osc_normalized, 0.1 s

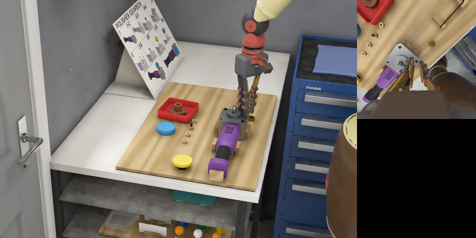R 465 -112 97, 0 0 -100, -75 -66 0, 15. Base. Camera 385 1549 943, 15 -87 -48, -98 -19 2

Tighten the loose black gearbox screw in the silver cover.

[-0.008, -0.008, 0.002, 0.000, 0.001, 0.325, 0.78, 0.000, 0.000, 0.000]
